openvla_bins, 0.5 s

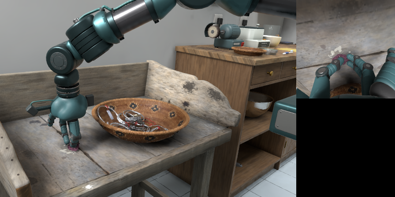R -222 120 785, -6 91 41, -53 -38 76, 6, tips 0 -14 145, 35 102 129, 12 11 147, -12 11 147, -35 102 129. Camera 384, 6 -95 -30

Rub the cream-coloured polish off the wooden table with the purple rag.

129 134 107 128 128 128 14 128 128 128 128 128 128 128 128 128 128 128 128 128 128 128
